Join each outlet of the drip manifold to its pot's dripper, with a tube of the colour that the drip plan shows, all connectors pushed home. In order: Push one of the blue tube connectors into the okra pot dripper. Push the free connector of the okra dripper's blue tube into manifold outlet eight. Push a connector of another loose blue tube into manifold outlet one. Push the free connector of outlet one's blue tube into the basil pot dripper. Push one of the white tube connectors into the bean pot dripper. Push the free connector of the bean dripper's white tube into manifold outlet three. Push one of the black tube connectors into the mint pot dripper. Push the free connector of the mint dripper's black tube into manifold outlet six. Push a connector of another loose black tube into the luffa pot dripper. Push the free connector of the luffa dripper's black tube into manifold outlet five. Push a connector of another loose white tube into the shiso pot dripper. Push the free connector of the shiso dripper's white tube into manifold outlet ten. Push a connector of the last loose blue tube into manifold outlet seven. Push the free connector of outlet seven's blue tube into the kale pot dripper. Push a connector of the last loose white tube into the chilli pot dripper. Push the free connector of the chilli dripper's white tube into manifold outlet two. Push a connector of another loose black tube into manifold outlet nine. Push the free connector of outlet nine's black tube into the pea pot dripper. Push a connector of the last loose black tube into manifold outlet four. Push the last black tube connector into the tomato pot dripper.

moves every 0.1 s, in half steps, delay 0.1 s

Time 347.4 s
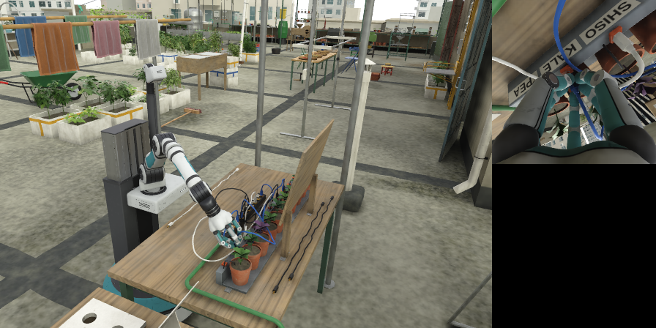C524 R494723553554584490577447465017t500489648i513496647m509512648r487519646l485495647e409654645

Ri494501499m499499498l502500499
Ri492502501
Ri492502502
Ri491502500
Rt500508496i485504490m491489493r505491496l513504493
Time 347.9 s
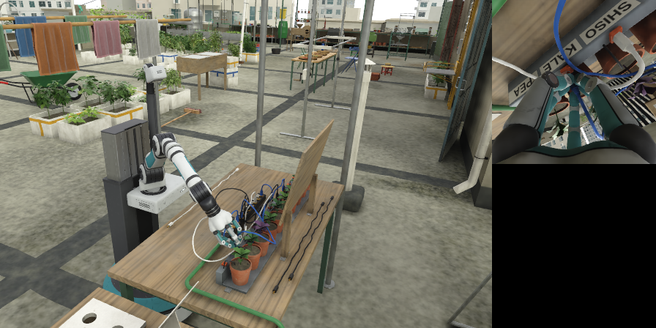C524 R494723553554584490577447465018t500488647i509498650m510513648r487519646l486495648e409654646

Rt500523484i465511467m480473475r518474480l532511475
Rt500534470i453514441m472462453r526463460l545515452
R500500502t500535467i451515436m471461447r527463455l547516445
R502508500t500533469i451515438
R504518501t500532470r527465458l545516447
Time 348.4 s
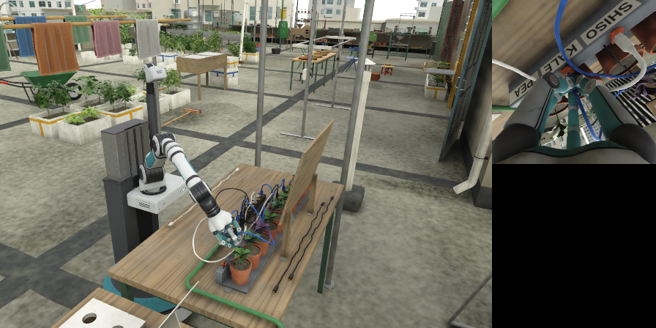C524 R494723553553584490577447465008t500494643i507499648m508510646r488513644l488495646e409654645

R506530501
R508538500m472462448
R510548500
R513556499
R513562499
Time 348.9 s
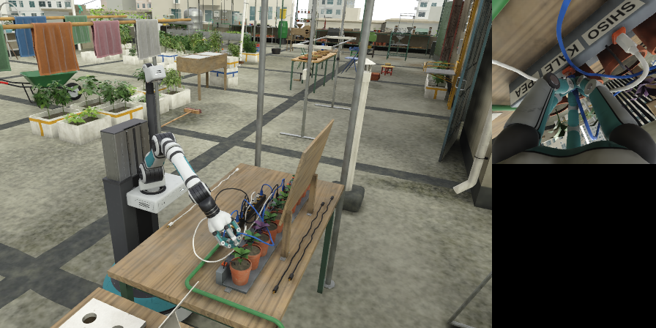C524 R493724552554583488576445465009t500495643i507501648m508511646r488514644l488496646e409655645

R515566499
hold
hold
R513566499507500506500
R511566498508500508500
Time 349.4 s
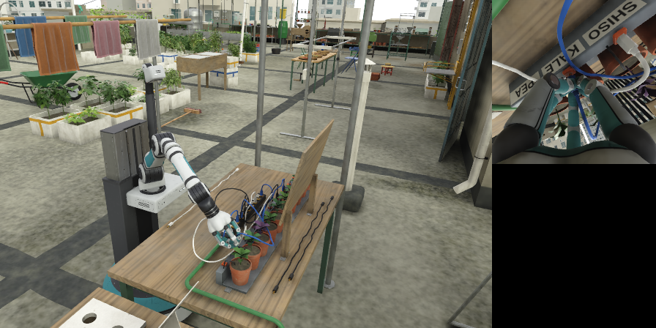C524 R493724552555583487576444466009t500496642i507501648m508511646r488515644l489497645e409655645

R511564498508498508500
R508564500508498508500
R508566500508498508500
R506566499
R506566499507500508500
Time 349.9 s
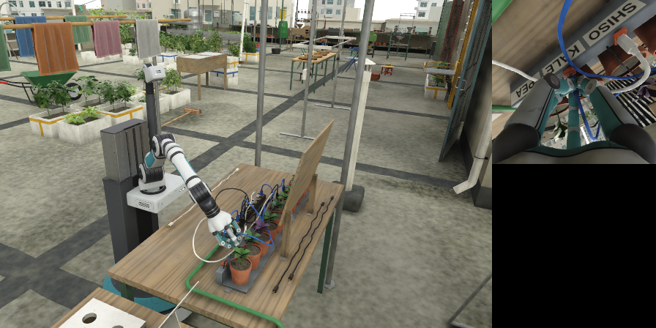C524 R493724552553584489577447465009t500496642i507501648m508511646r488515643l489497645e410656644

hold
Rt500529473l545513449
hold
R506562499
R505550503502498509500
R503536505497498512500
R502528509491500514500
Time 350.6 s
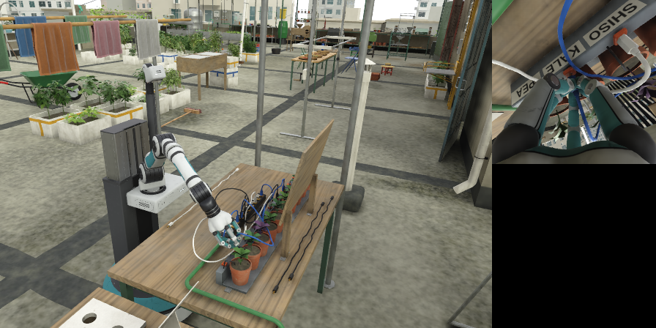C524 R493724553552585488578447465009t500496642i507501648m508511646r488515643l489497645e410655645

R504522511485500513500
R502528509490500510500
R501536504t500530472l545515447
R502544502
R502552502
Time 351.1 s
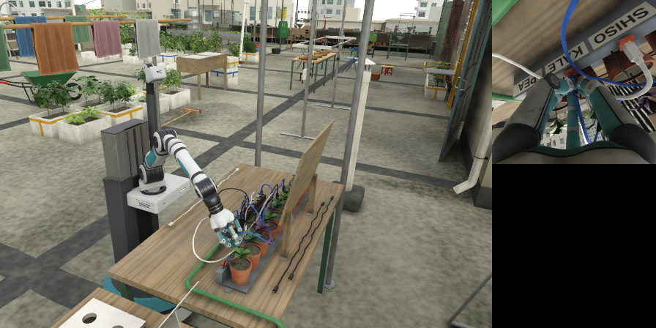C524 R493724553546586479581449471008t500496642i507501648m507511646r487513643l489496646e410651650

R502552502
R502558502
hold
hold
hold
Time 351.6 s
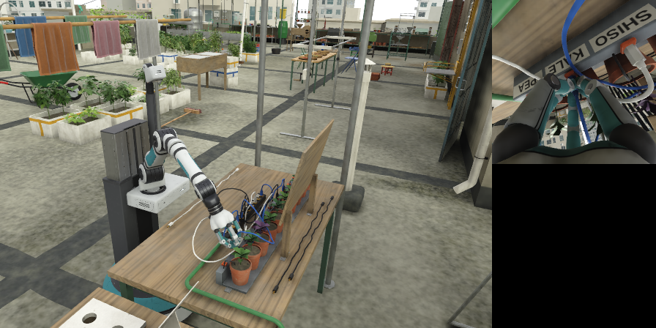C524 R493726554547585477581448472008t500496642i507502648m507511646r487514643l489497646e410651650

R504536501
R504518501t500528473i452512440m473461449r528465460l544514449
R502512500t500518483i462509460m478469465r523472473l535511465
R500508502t500497498i489500487m493490490r510491494l510504490
R498506502t500480504i515492498m506508500r499506503l489497500
R495502505t500480504i519491499m508512501r497509504l485496501
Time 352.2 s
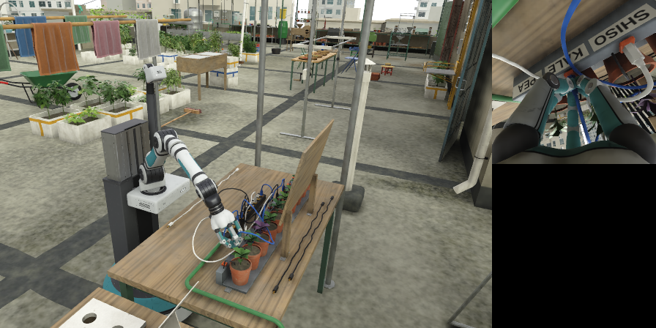C524 R494725553545587479582450471009t500494642i508500647m508510645r487513643l489495645e410652650

R490490508m508513502r496511504l484497502
R486474509i511496502r496509503l491498502
R477456511500500500500i504499501m502503501r498505502l497499501
R468446515r499500500
R459434520m499498500r501498499l501500500
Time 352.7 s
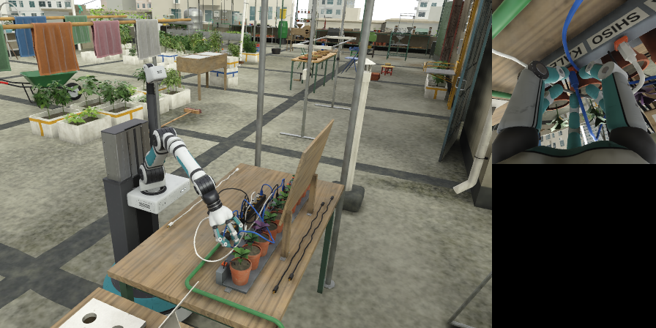C524 R490719555545587480582451470040t500474646i525492647m517523647r483524648l474492647e406647653

R454428521r501497499
R456428521
R461434518
R475460513
hold
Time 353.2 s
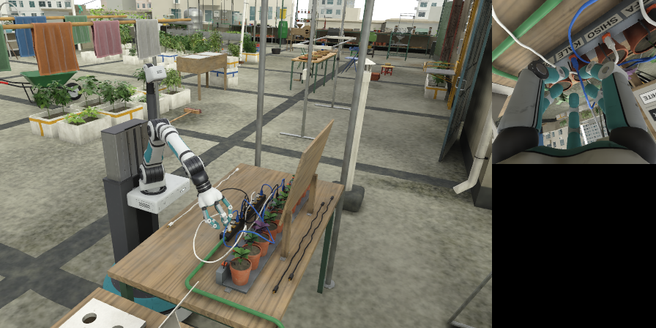C524 R480702560545587480582451470037t500474646i526492647m516521647r484522647l474492647e400641660

hold
R500500500
hold
hold
R476482515500504500500t500503500i497501500m498498500r502497500l503501500
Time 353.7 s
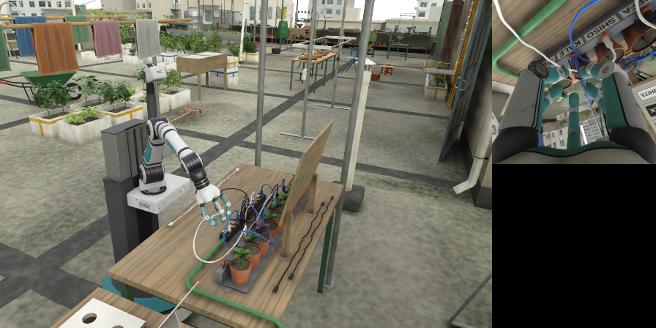C524 R479701560545587480582451470037t500474646i526492647m515521647r484522647l474492647e399640661

R452464532500510498500t500507497i489503495m494491495r507491495l510503495
R435446553505524495500t500501500i499500500m499499500r501499500l501500500
R429442570512536492500t500503499i495502498m497496498r503496498l505502498
R434442586515542489500t500511495i486505492m491488492r509488492l515505492
R442448596515542489500t500499500i500500501m500500501r500500501l499500500
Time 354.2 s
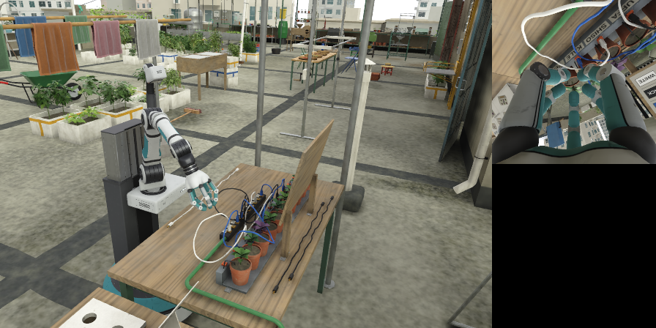C524 R465690573544586476571450451026t500478645i520493645m512517645r488517645l480493645e390633675

R452454604515538489500t500506497i491503496m495493496r505492496l508503496
R465458611515536487500t500492504i510497505m506509505r494509505l490497505
R482462611518534485500t500495503l493498504
R504464603518534484500i509497504
R542464587521532480500
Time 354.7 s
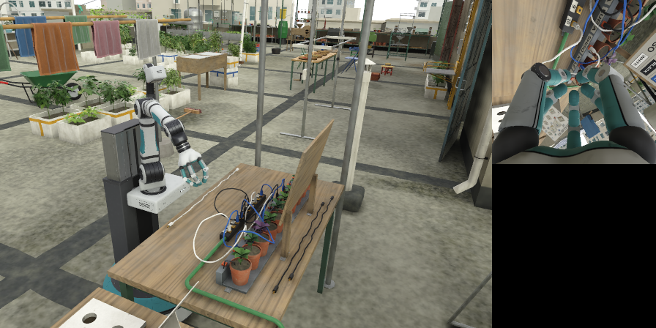C524 R456677604547584471539451422029t500477646i521493646m513518645r487518646l479493646e372628707

R576462574523528479500m501501501r499501501
R589462569525522481500
R588466575522516484500
R582470584520510486500
R577474589518506485500
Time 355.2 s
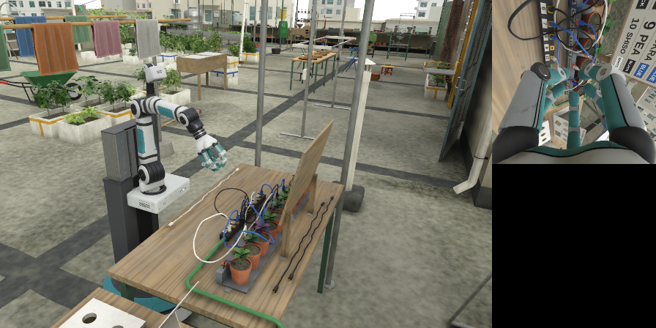C524 R476668623554581476516463409031t500476647i522493646m514519646r486519647l478493646e369629707

R569478593517502487500
R564484600519500490500
R557490605520498492500
R552494608520496494500
R545498610519496496500
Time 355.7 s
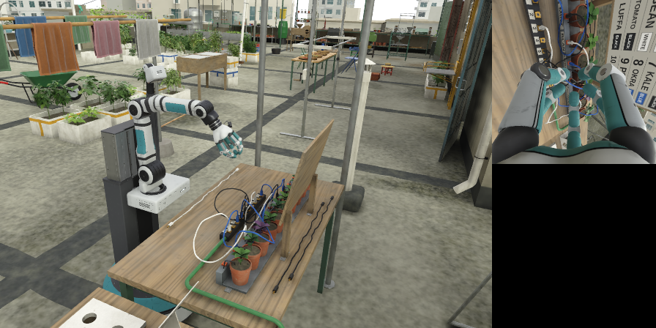C524 R493664651560579488511477403031t500476647i522493646m514519646r486519647l478493646e367629705

R538504613519496498500
R530508615518496500500
R521514617518496502500
R513518618520496504500
R507522616519496506500
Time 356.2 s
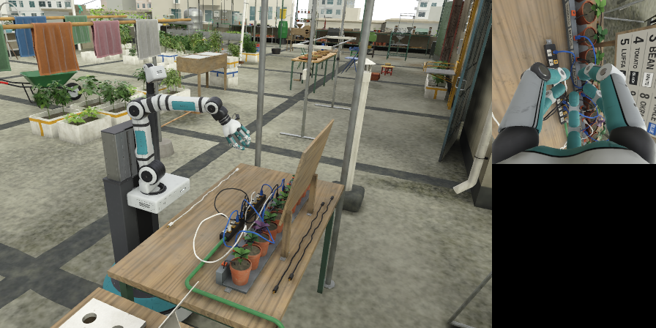C524 R502666683560580503514493401031t500476647i522493646m514519646r486519647l478493646e366629702

R499526615519498508500
R493532615518498510500
R483536613518498510500
R478540610518500512500
R468544606517502516500
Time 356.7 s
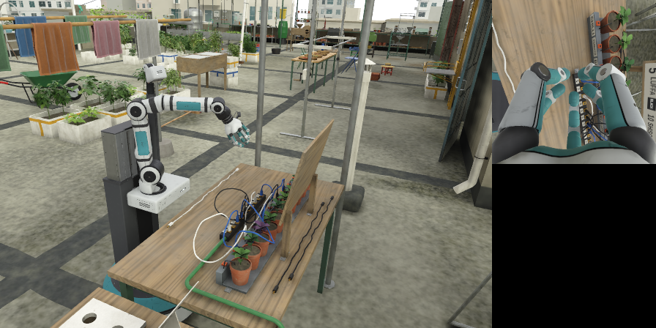C524 R499676718552584518514512402031t500476647i522493646m514519646r486519647l478493646e365629699

R461548602516504518500
R454552596514506520500
R449554593514510520500
R442558585513514523500
R439562579513516525500
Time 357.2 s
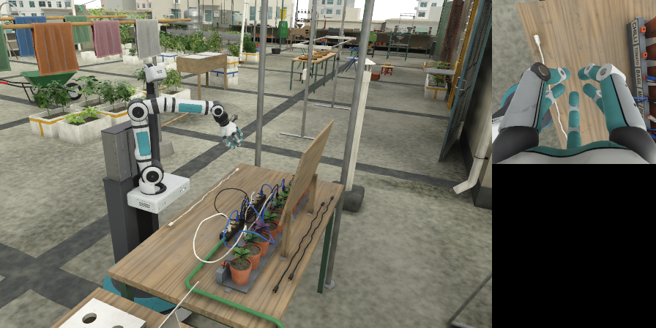C524 R488689742539589524504525403031t500476647i522493646m514519646r486519647l478493646e366629697

R462568580510520527500
R488572579506524526500
R515580579502528527500
R527584574502530527500
R529596562498528526500
